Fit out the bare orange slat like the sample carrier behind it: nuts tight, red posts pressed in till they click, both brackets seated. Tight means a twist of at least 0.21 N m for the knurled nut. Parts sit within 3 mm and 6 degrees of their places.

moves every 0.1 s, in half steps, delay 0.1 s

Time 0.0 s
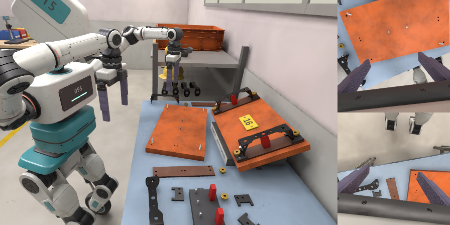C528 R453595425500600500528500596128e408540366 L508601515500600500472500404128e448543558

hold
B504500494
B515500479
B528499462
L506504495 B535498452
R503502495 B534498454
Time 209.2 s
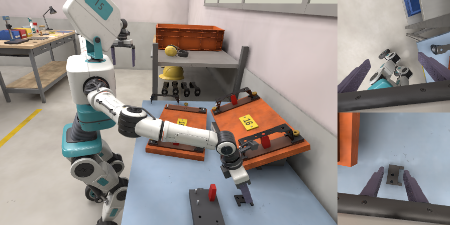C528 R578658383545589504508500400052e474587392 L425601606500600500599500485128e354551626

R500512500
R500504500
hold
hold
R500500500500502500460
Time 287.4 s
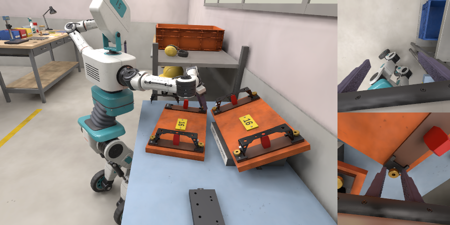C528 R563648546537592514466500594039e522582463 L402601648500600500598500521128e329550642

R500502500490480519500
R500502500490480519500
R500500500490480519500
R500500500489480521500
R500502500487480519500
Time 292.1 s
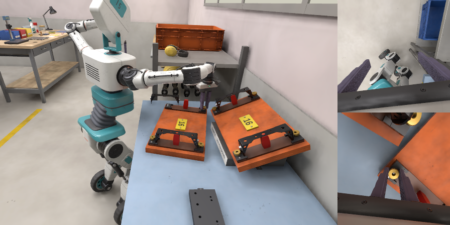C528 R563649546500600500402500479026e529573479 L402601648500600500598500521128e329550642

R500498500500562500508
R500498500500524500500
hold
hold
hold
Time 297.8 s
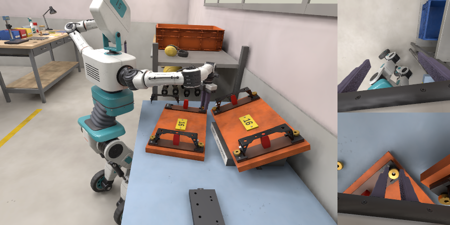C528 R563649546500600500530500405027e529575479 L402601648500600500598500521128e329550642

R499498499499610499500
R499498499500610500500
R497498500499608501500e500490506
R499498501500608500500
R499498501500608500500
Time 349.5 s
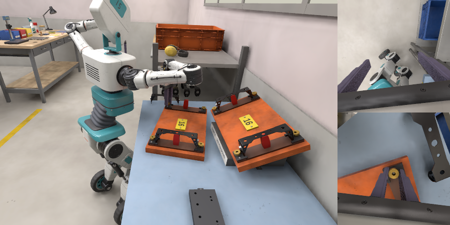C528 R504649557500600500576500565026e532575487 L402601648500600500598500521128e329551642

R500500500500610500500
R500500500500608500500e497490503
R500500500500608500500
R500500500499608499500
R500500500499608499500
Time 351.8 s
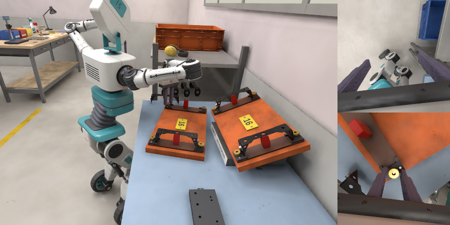C528 R504649557500600500421500439035e530570487 L402601648500600500598500521128e329550642

R500500500500408500500
R500500500500392500500e501504499
R500500500500392500500
R500500500500392500500
R500502500500390500500e501506499
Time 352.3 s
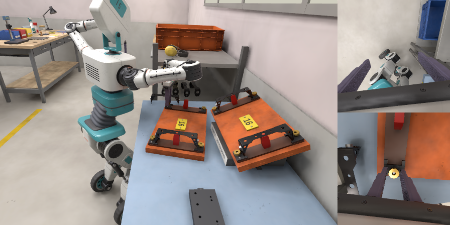C528 R504649557500600500494500400035e531572487 L402601648500600500598500521128e329550642

R500500500500390500500
R500500500500392500500
R500500500500392500500e501504499
R500500500500392500500
R500500500500390500500
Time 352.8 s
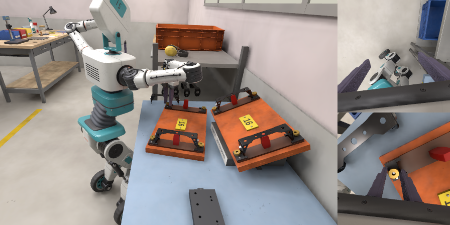C528 R504649557500600500583500445035e531573488 L402601648500600500598500521128e329550642

R500500500499390501500
R500500500499392501500e501502499
R500500500500392500500
R500500500501392501500
R500500500501392501500e499504499
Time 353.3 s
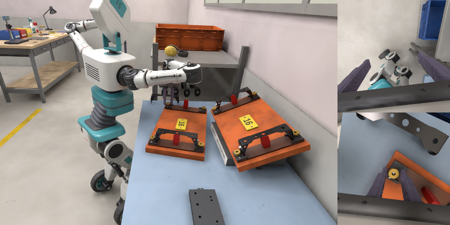C528 R504649557500600500590500544035e532575487 L402601648500600500598500521128e329550642

R500500500500392500500
R500500500500390500500
R500500500500390500500
R501500499500392500500e500502500
R500500500500392500500
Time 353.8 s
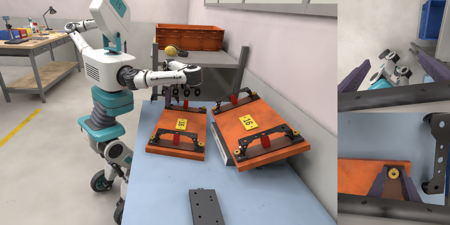C528 R504649557500600500508500600035e532577487 L402601648500600500598500521128e329550642

R500500500500392500500
R500500500500392500500e500502503
R500500500500390500500
R500500500500390500500
R499500499500392500500
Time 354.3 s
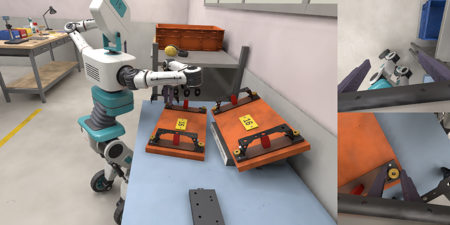C528 R504649557500600500418500558035e532578487 L402601648500600500598500521128e329550642

R500500500500392500500e500500503
R500500500499398499465
R500500500499438499500
R500502500500488500500
R500500500500540500500
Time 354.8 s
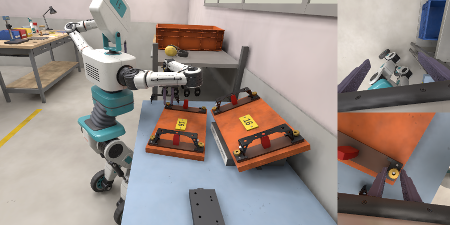C528 R504649557500600500401500483035e532579487 L402601648500600500598500521128e329550642

R500500500500580500500
R500500500500598500500e499492499
R500500500500602500500
R500500500500600500500
R500500500500600500500
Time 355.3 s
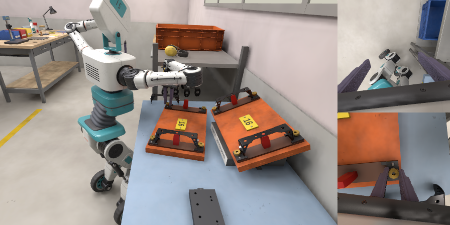C528 R504649557500600500419500558027e532578487 L402601648500600500598500521128e329550642

R500500500500602500500e497488500
R500500500500602500500
R500500500500600500500
R500500500500600500500
R500500500499600499500
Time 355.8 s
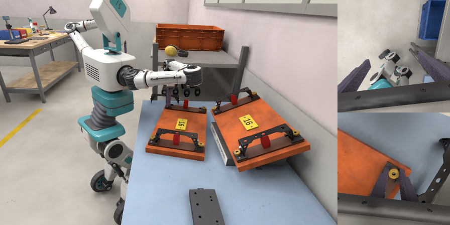C528 R504649557500600500501500600027e532577487 L402601648500600500598500521128e329551642

R500500500499602499500e500490500
R500500500500602500500
R500500500500600500500
R500500500500600500500
R500500500500602500500e499492499
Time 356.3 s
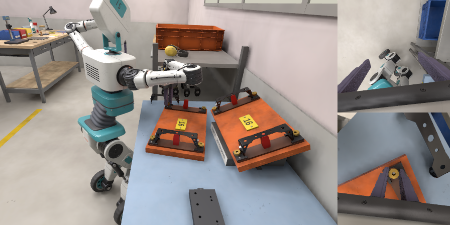C528 R504649557500600500582500557027e532576487 L402601648500600500598500521128e329551642

R500500500500602500500
R500500500500602500500
R500500500500604500500e497490500
R500500500500602500500
R500498500500602500500
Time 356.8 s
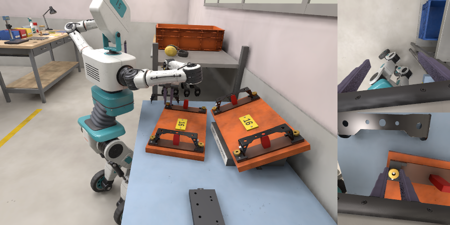C528 R504649557500600500594500465027e531573487 L402601648500600500598500521128e329551642

R500498500500598500500
R500500500500570500500
R500500500500540500500
R500500500500522500500
R500500500500512500500
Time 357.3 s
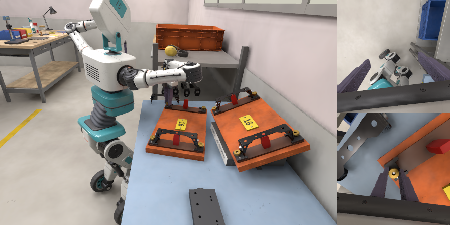C528 R504649557500600500554500416027e531573487 L402601648500600500598500521128e329551642

hold
hold
R500500500500502500512
hold
hold
hold
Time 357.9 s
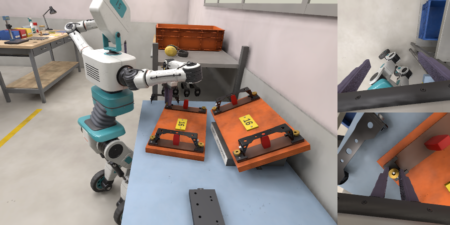C528 R504649557500600500552500414039e531573487 L402601648500600500598500521128e329551642

hold
hold
R500490500e497488500
R500478500500502500508
R500460506500508500500
R500448516500518500500
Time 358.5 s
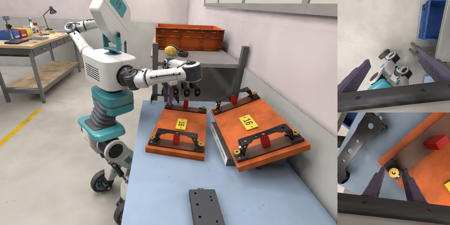C528 R504646557500600500550500414047e530570487 L402601648500600500598500521128e329550642

R504448544500532500500
R506456570500544500500
R508474584500550500500
R509492588500550500500
R507502577500540500500e493478573
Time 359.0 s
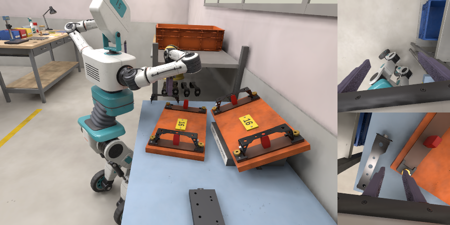C528 R506635573500600500516500401047e530563505 L402601648500600500598500521128e329550642

R505506560501528499500e492486555
R503508537501516499500
R502508520503508500500
R502506509
hold
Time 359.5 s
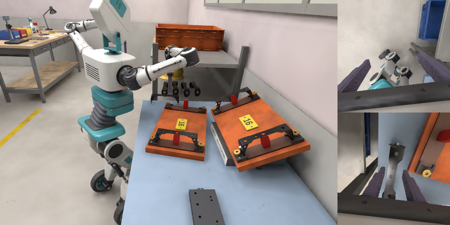C528 R507637585500600500496500400047e529561514 L402601648500600500598500521128e329550642

R501500501500500500500
R500500500
hold
R500500500
hold
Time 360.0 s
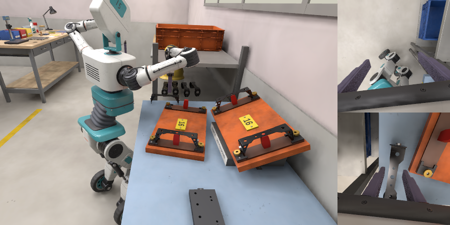C528 R507637585500600500496500400047e529561514 L402601648500600500598500521128e329550642

hold
R500510500
R499524501
R499540501
R500550500
R500542500
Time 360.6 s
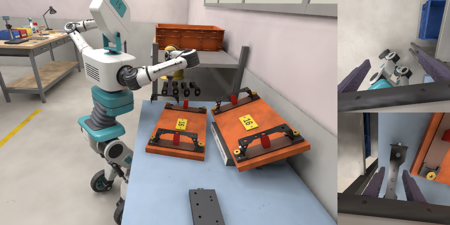C528 R507645585500600500496500400047e530565515 L402601648500600500598500521128e329550642

R500528500
R500514500
hold
R500500500
hold
R500500500500500500460
R500500500500500500460
R500500500500500500460
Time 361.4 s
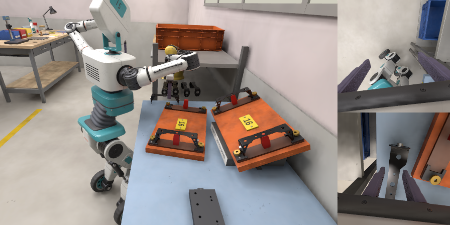C528 R507649586500600500496500400047e531566516 L402601648500600500598500521128e329550642

hold
R500500500500500500460
R500500500500500500473
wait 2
R500496500
R500486500
R501464499500502500500
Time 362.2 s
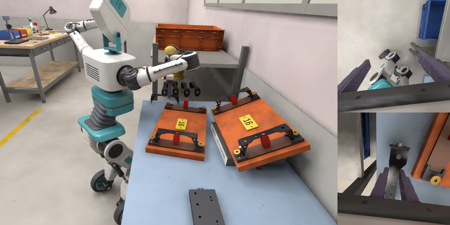C528 R507648585500600500496500400028e531566516 L402601648500600500598500521128e329550642

R506442495
R518422481500504500500
R533414468500508500500e492470451
R550430451499508501500e494482436
R562452437499508501500e499500426
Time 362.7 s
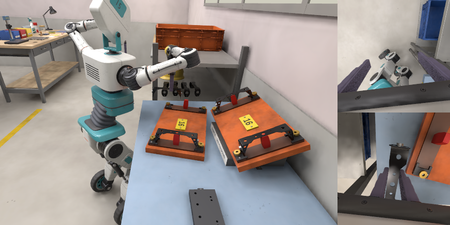C528 R512630580500600500491500400028e529560505 L402601648500600500598500521128e329551642

R570474431500508500500e499514421
R573488428500508500500e498522422
R573496425499508501500e496526429
R573498428497508500500
R561504439499506499500
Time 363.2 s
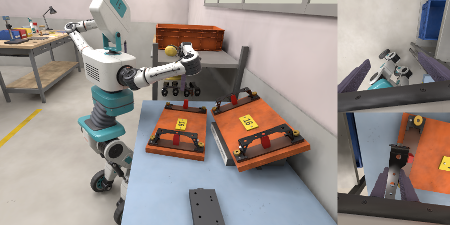C528 R532625561499600500484500401028e528566484 L402601648500600500598500521128e329550642

R548508452
R530512471500502500500
R514512485
R506506495
R501502499
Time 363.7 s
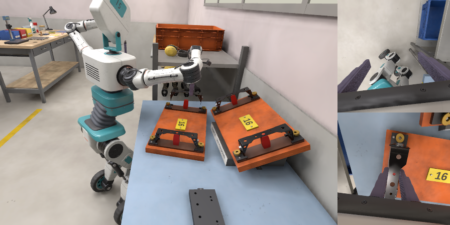C528 R541628551500600500482500402028e527570478 L402601648500600500598500521128e329550642

hold
hold
hold
R500508500
R500518500
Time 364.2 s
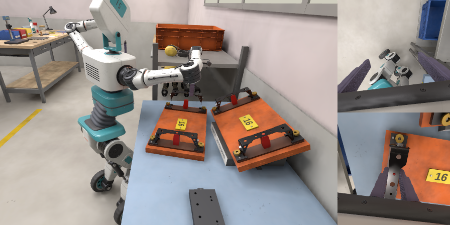C528 R541629551500600500482500402028e527571478 L402601648500600500598500521128e329550642

R500532500
R499540499
R500534500
R499522501
R499512501
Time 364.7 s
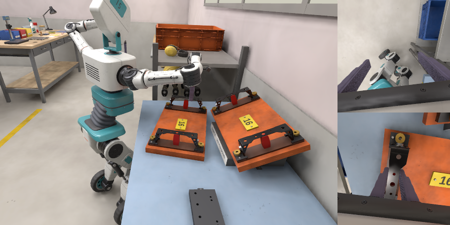C528 R541638551500600500482500402028e528574477 L402601648500600500598500521128e329550642

R499506499
hold
R500500500
hold
hold
R500500500
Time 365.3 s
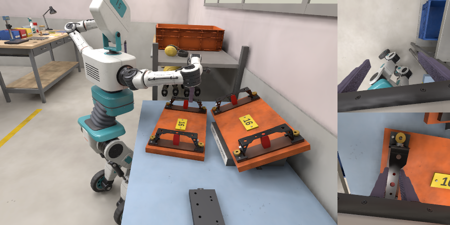C528 R541639551500600500482500402028e528574477 L402601648500600500598500521128e329550642

R500502500
R500502500
hold
hold
R500502500500500500513
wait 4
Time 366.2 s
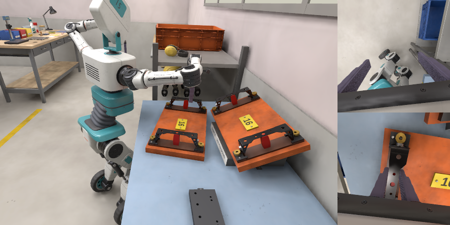C528 R541640551500600500482500402041e528574477 L402601648500600500598500521128e329550642

hold
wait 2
R500490500
R500478500500500500540
R499460501500500500540e496478504
R497440500500500500540e494472505
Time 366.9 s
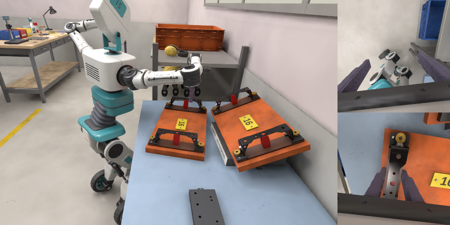C528 R541637551500600500482500402041e528572477 L402601648500600500598500521128e329550642

R494422500500500500540
R493410501500500500540
R484406503499500501540
R473408503499500501540
R454420503499500499540
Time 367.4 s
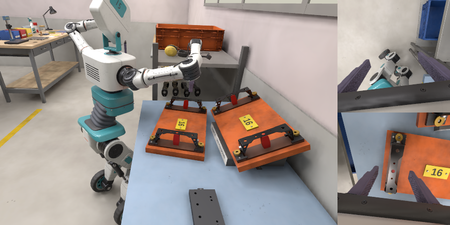C528 R538613552499600500482500402081e526564480 L402601648500600500598500521128e329550642

R436434506499502499540
R422462508500500500540
R414486509500500503540e491476505
R424500508499500501540e491478505
R440506508500500500540
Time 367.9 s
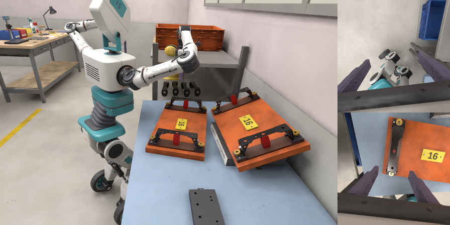C528 R519601553500600500481500402098e523556482 L402601648500600500598500521128e329550642

R461508505501500501520
R480508502500500503500
R492506499
R496504501
hold
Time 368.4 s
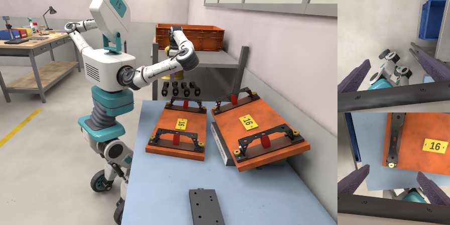C528 R511603554500600500481500402128e523556483 L402601648500600500598500521128e329551642

hold
hold
hold
hold
hold
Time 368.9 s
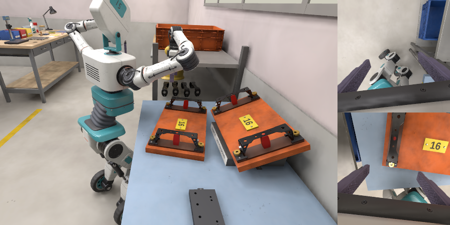C528 R511603554500600500481500402128e523556483 L402601648500600500598500521128e329551642

hold
hold
hold
hold
hold
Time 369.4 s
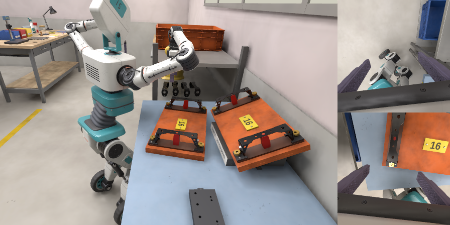C528 R511603554500600500481500402128e523556483 L402601648500600500598500521128e329551642

done
